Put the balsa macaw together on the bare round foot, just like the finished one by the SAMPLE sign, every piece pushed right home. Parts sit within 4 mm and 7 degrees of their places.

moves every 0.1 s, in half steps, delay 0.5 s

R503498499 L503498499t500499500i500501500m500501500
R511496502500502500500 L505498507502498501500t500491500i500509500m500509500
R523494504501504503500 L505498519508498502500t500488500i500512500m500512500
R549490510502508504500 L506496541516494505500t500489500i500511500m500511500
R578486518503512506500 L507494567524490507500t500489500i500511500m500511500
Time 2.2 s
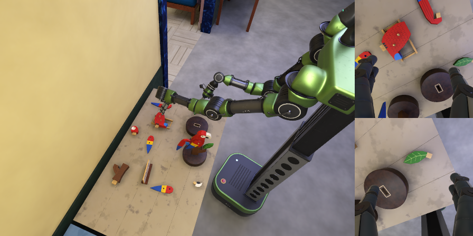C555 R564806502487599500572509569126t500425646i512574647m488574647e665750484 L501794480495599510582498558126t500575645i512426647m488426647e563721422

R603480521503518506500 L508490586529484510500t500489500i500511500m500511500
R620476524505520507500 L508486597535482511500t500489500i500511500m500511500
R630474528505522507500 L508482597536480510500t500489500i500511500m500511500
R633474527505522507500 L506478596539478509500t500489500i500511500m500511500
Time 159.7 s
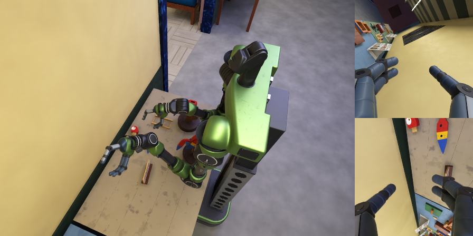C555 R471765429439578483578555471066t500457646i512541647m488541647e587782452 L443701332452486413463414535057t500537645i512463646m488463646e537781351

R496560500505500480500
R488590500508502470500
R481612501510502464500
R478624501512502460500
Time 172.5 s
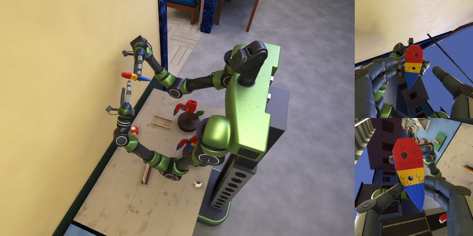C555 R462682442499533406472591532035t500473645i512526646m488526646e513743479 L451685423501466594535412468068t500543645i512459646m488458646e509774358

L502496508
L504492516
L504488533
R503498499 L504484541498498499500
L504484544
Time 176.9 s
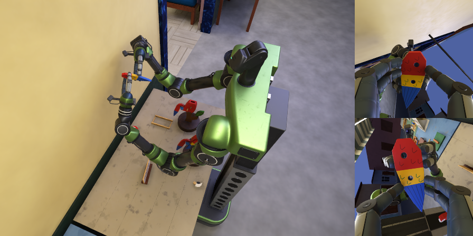C555 R463682442499534406472590533036t500473645i512526646m488526647e513742479 L451680435500467594535412469041t500529645i512471646m488471647e505771364

Rt500492500i500508500m500508500
Ri500507500m500508500
Rt500495500
hold
Rm500501500
R502498501
R502496504
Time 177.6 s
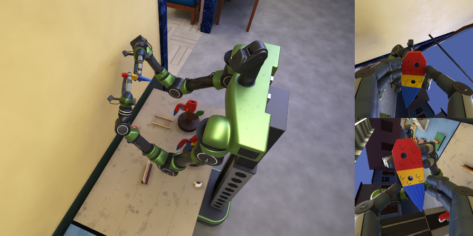C555 R463682442499534406473590533049t500466645i512533646m488532646e513742479 L451680435500467594535412469041t500529645i512471646m488471647e506771364

R503492515
R504488528
R504482544
R503478558
R502478559
R503480550
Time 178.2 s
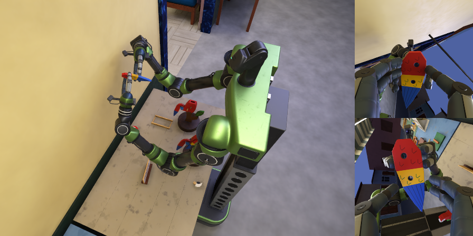C555 R462682443499534406473590533056t500463645i512536646m488536646e513742479 L451680435500467594535412469041t500529645i512471646m488471647e505771364

R504486533
hold
hold
hold
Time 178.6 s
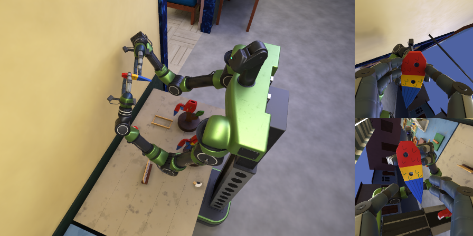C555 R463680449499534406472590533056t500463645i512536646m488536646e512739483 L451680435500467594535412469041t500529645i512471646m488471647e505771364

hold
hold
hold
R502498497
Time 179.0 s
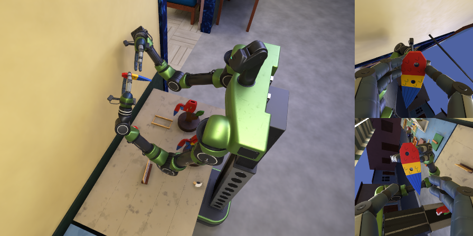C555 R463677457499534406473590533056t500463645i512536646m488536646e512736487 L451680436500467594535412469041t500529645i512471646m488471647e505771364

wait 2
L509508501500500504500
L519520504501500510500
L534542509500500521500
L547562514501500531500
L558578516499500537500
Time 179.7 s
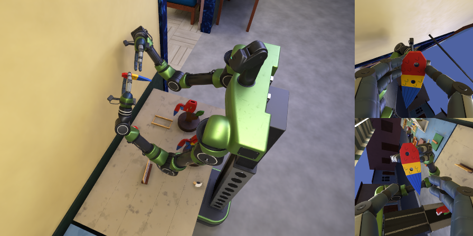C555 R463677456499534406473590533056t500463645i512536646m488536646e512736487 L451680435500467594535412469041t500529645i512471646m488471647e505771364

L564586517502498540500
L566588518501498542500
L568588519501500542500
L568588519500500544500
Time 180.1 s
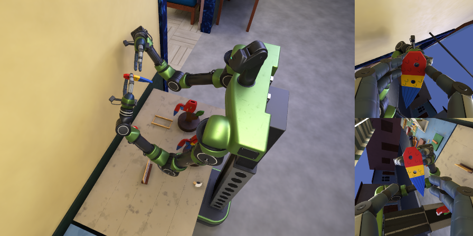C555 R462677456499534406473590533056t500463645i512536646m488536646e512736487 L454684436502467594540414469041t500529645i512471646m488471647e507772363

L568590519500500544500
L568590519500500544500
L568590519501500542500
L568588519501500542500
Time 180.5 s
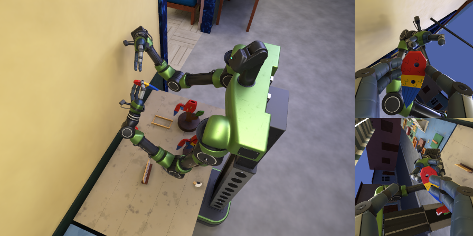C555 R463677456499534406472590533056t500463645i512536646m488536646e512736487 L464698439508467594559425469041t500529645i512471646m488471647e516776362

L568588519500498544500
L568588519500500544500
L567590516500500544500
L569590517500500544500
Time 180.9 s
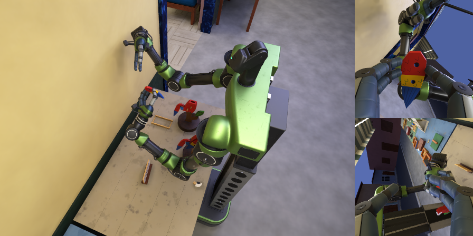C555 R463677456499534406473590533056t500463645i512536646m488536646e512736487 L476714443515470594576443470041t500529645i512471646m488471647e523778360

L568588519500498544500
L568588519500498544500
L568588519499500541500
L569590517499500541500
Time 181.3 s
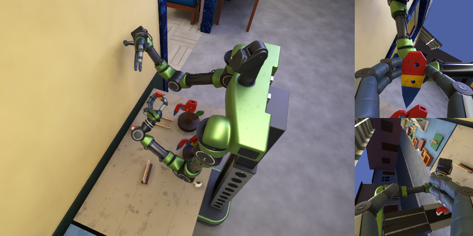C555 R463677456499534406472590533056t500463645i512536646m488536646e512736487 L487729447521474594588464470041t500529645i512471646m488471647e529780357

L569588517498500543500
L569588517500498544500
L569588517500498544500
L568588519501498542500
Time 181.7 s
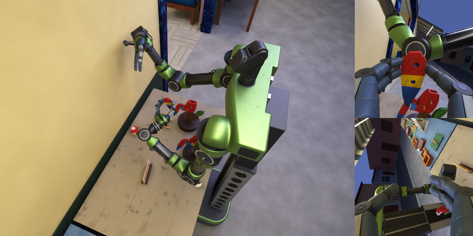C555 R463677456499534406472590533056t500463645i512536646m488536646e512736487 L499745450526480594595488471041t500529645i512471646m488471647e536781355

L566588518501500542500
L563584516499500541500
L561578515498500538500
L552564519500498532500
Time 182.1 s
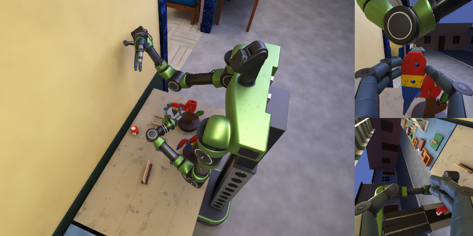C555 R463677456499534406472590533056t500463645i512536646m488536646e512736487 L510761454530487595595512472041t500529645i512471646m488471647e542782351

L544548524499500525500
L533530531
L526514534500500507500
L517504531
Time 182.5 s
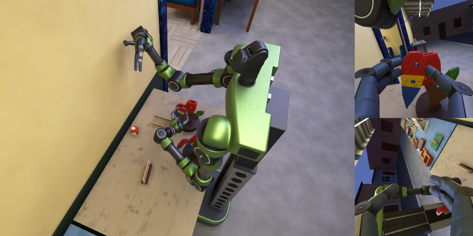C555 R463677456499534406472590533056t500463645i512536646m488536646e512736487 L520774457531493595590533473041t500529645i512471646m488471647e547782346

L512500523499500502500
hold
hold
hold
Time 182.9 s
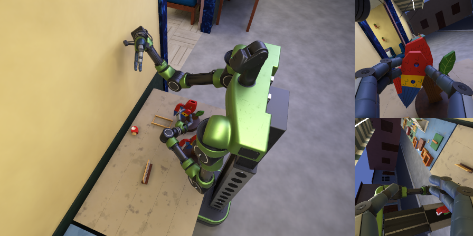C555 R463677456499534406472590533056t500463645i512536646m488536646e512736487 L529786461532499595583549473041t500529645i512471646m488471647e548782344

hold
hold
hold
hold
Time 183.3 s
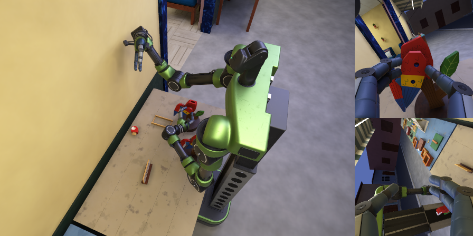C555 R463677456499534406472590533056t500463645i512536646m488536646e512736487 L532786466532500595582550473041t500529645i512471646m488471647e547782346

L499500497
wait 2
L501498498
hold
L502498501
L504500505
L508502510
L508502510502498501500
L507500509
L506500506
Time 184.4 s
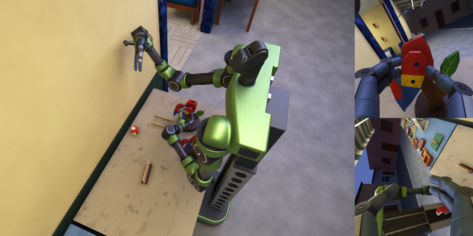C555 R463677456499534406472590533056t500463645i512536646m488536646e512736487 L531787466532500595582550473041t500529645i512471646m488471647e547782346

L506500506
L505500507
L503498506
L503498506
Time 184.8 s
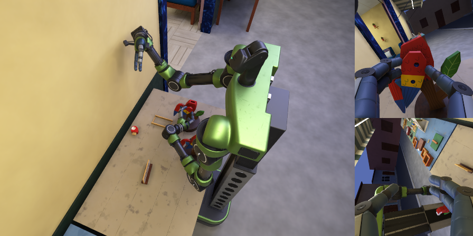C555 R463677456499534406473590533056t500463645i512536646m488536646e512736487 L532787468531500595582551473041t500529645i512471646m488471647e546782346

L503498506
L504498505
hold
hold
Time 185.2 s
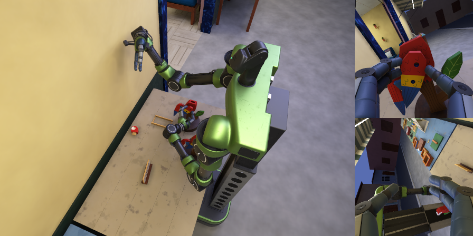C555 R463677456499534406472590533056t500463645i512536646m488536646e512736487 L533787469531499595582551474041t500529645i512471646m488471647e546782347

hold
L503498502
L503498506
L506500510
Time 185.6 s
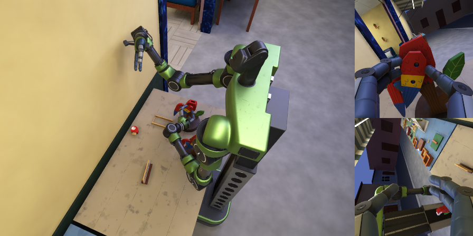C555 R463677456499534406473590533056t500463645i512536646m488536646e512736487 L533787470531499595582551474041t500529645i512471646m488471647e545782348

L507500509
L506500506
L502498504
hold
hold
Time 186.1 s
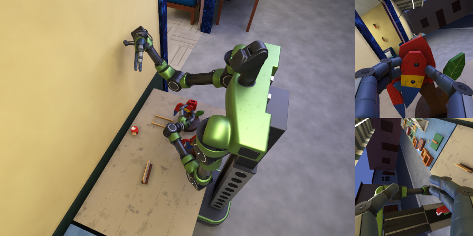C555 R463677456499534406472590533056t500463645i512536646m488536646e512736487 L533787471531499595582551474041t500529645i512471646m488471647e545782348

hold
Lt500493499i500507499m500508498
Lt500498500i500502500m500503500
Lt500501500i500499500m500499500
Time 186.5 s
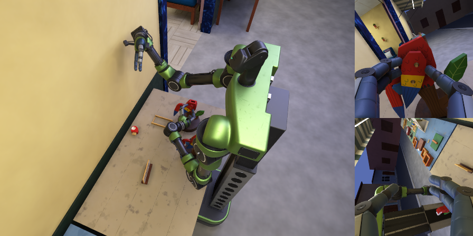C555 R463677456499534406473590533056t500463645i512536646m488536646e512736487 L534787473531499595582551474041t500529645i512471646m488471647e545782349

Lt500502500i500498500m500498500
Lt500503500i500497500m500496500
Lt500504500i500496500m500495500
Lt500507500i500494500m500494500
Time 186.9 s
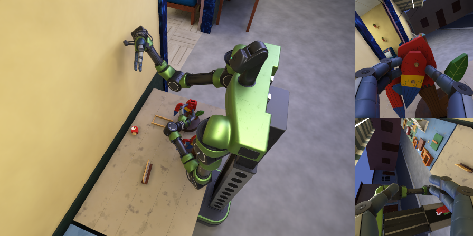C555 R463677456499534406472590533056t500463645i512536646m488536646e512736487 L534787473531499595582551474041t500529645i512471647m488471647e544782349

Lt500505500m500496500
hold
hold
hold
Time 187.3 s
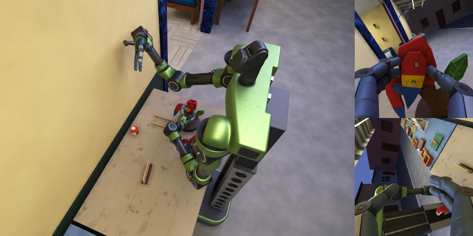C555 R463677456499534406472590533056t500463645i512536646m488536646e512736487 L534787473531499595582551474047t500532645i512468647m488468647e545782349

L500500493
L497500485
L491500467
L487498451
L486498445
L487498451
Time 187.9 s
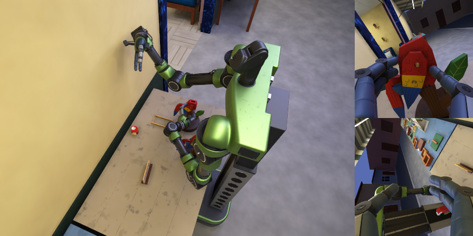C555 R463677456499534406472590533056t500463645i512536646m488536646e512736487 L534787473531499595582551474057t500537645i512463647m488464647e545782349

L493500468
L497500485
hold
hold
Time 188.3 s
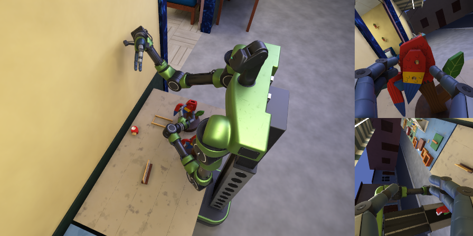C555 R463677456499534406472590533056t500463645i512536646m488536646e512736487 L532787468531500595582551474057t500538645i512463647m488464647e546782346

hold
R504496486500498500500t500496500i500505500m500504500 L491494499500498500500
R506492471501494503500t500489500i500511500m500511500 L479488500502496501500
R507486448502488504500 L456476500504490505500
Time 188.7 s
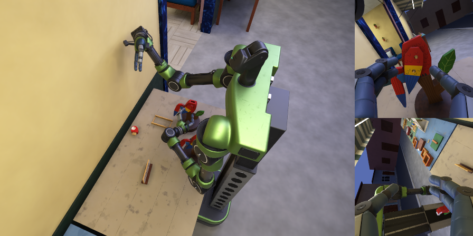C555 R463677456499534406472590533056t500463645i512536646m488536646e512736487 L530787462531499595582551474057t500538645i512463647m488464647e549782343

R507480432503486506500 L437466498508486507500
R506480434501486505500i500503500 L417456495509480508500
R506486446501488505500 L406448491511478509500
R507492469 L399446487511476509500
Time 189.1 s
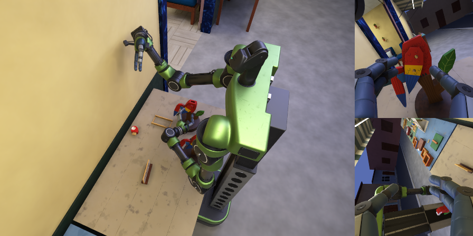C555 R463677456500534406472590533058t500462645i512537646m488537646e512736487 L530787462531499595582551474057t500538645i512463647m488464647e548782343

L398444484512476512500
L398444480510476511500
L399444475509474512500
L401442467509474512500
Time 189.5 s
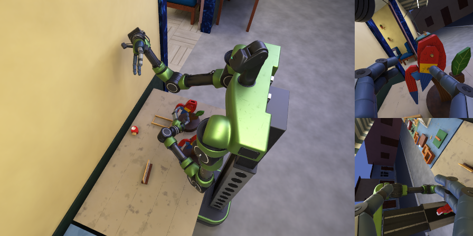C555 R464675447505535407468589532077t500452645i512546646m488547646e509734482 L520782462524497597582554482057t500538645i512463647m488464647e547782345

R502498497 L402444461511474513500
L404442458511476513500
L405442453509476512500
L409442449509474512500
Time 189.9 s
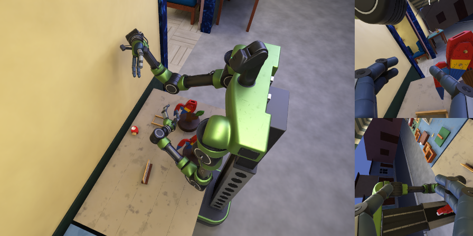C555 R464674443508536407465588531078t500452645i512547646m488547646e507734480 L504774460512492599581559495057t500538645i512463647m488464647e545782348

L411444446508474514500
L420446444506476513500
L427450443506478513500
L444460453506482510500
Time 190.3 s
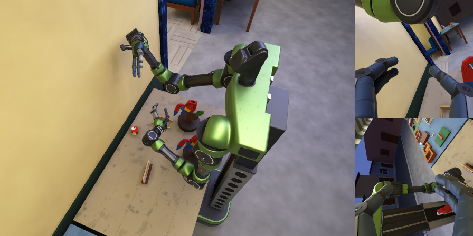C555 R464674443508536407465588531078t500452645i512547646m488547646e507734480 L484763454497486599575565511057t500538645i512463647m488463647e542782350

L462472466505486507500
L481484482
hold
hold
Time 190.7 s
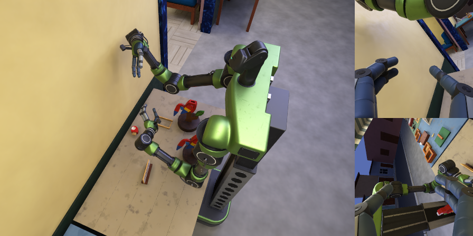C555 R464674443508536407465588531078t500452645i512547646m488547646e507734480 L468753445484481597567570524057t500538645i512463647m488463647e538781351

hold
hold
hold
hold
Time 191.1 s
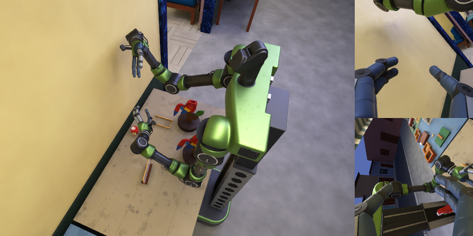C555 R464674443508536407465588531078t500452645i512547646m488547646e507734480 L460748438477478595561573532057t500538645i512463647m488463647e536781351

L504498500
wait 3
L503500499 B500501500
B500509500
B501523500
B502536499
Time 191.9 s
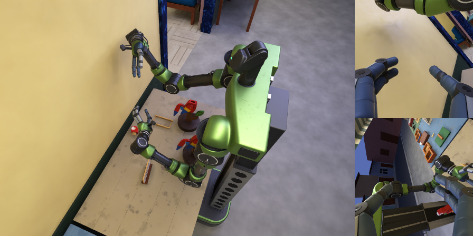C555 R464674443508536407465588531078t500452645i512547646m488547646e507734480 L459747438476478595561572532057t500538645i512463647m488463647e536781351

B502540499
B502533500
B501518500
hold
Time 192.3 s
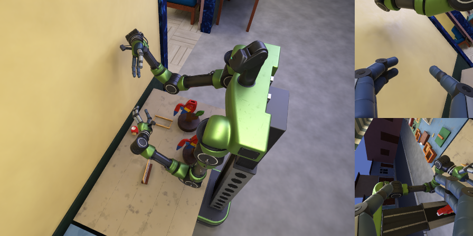C555 R464674442508535407465589531078t500452645i512547646m488547646e507734479 L459747437476478595561573532057t500538645i512463647m488463647e536781350

hold
hold
hold
hold
